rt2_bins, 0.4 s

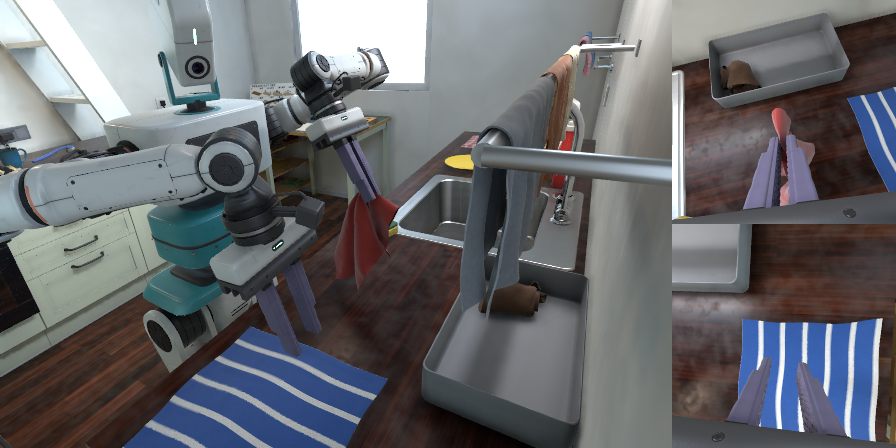R 535 -258 1074, 15 13 -98, -5 -99 -14, 33. L 469 61 1155, 50 -3 -87, -7 -100 0, 8. Base. Camera 823 -566 1444, -52 73 -44, 83 55 -6

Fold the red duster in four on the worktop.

0 128 128 128 128 128 128 189 125 132 117 128 128 128 241 128 128 128
